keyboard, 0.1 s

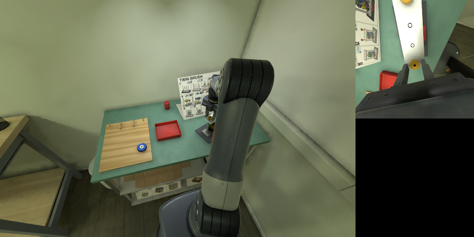R 189 552 547, 0 100 -1, 72 -1 -70, 34. Base. Head -16 46. Camera 1543, 0 72 69, 100 0 0

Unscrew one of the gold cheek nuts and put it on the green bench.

> e13
